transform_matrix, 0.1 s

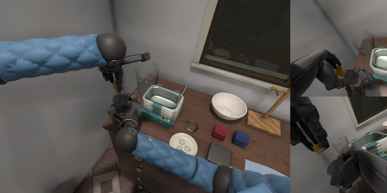R 567 -34 895, 81 44 -40, 48 -88 0, 55, tips 16 10 124, 27 81 125, 6 83 124, -15 79 121. L 562 -31 1000, 0 1 -100, -99 -12 0, 43, tips 17 -17 124, 26 -76 125, 6 -77 124, -13 -40 67. Camera 137 -22 1360, 67 -18 -72, -26 -96 0
right matrix: 0.350 0.478 0.805 0.567 0.190 -0.878 0.439 -0.034 0.917 -0.001 -0.398 0.895; gripper: 0.055; thumb: 0.016 0.010 0.124; index: 0.027 0.081 0.125; middle: 0.006 0.083 0.124; ring: -0.015 0.079 0.121
left matrix: 0.120 -0.993 0.003 0.562 -0.993 -0.120 0.008 -0.031 -0.008 -0.004 -1.000 1.000; gripper: 0.043; thumb: 0.017 -0.017 0.124; index: 0.026 -0.076 0.125; middle: 0.006 -0.077 0.124; ring: -0.013 -0.040 0.067

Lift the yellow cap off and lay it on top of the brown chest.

right matrix: 0.351 0.478 0.805 0.566 0.189 -0.878 0.439 -0.034 0.917 -0.002 -0.398 0.895; gripper: 0.041; thumb: 0.021 0.061 0.107; index: 0.025 0.052 0.118; middle: 0.006 0.067 0.121; ring: -0.015 0.073 0.120
left matrix: -0.286 -0.958 -0.007 0.562 -0.958 0.286 0.003 -0.028 -0.001 0.007 -1.000 1.001; thumb: 0.018 -0.017 0.123; index: 0.027 -0.077 0.125; middle: 0.006 -0.076 0.124
